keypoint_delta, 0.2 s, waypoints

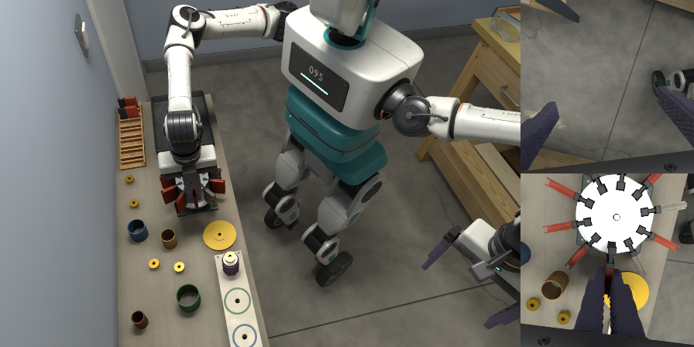R -143 832 543, 0 100 0, 97 0 23, 8. L 399 685 244, 0 100 0, -62 0 79, 128. Base. Camera 1812, 3 80 60, 100 -4 0

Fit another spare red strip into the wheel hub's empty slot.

R500528500508500502493500498 L500500500 B500500500
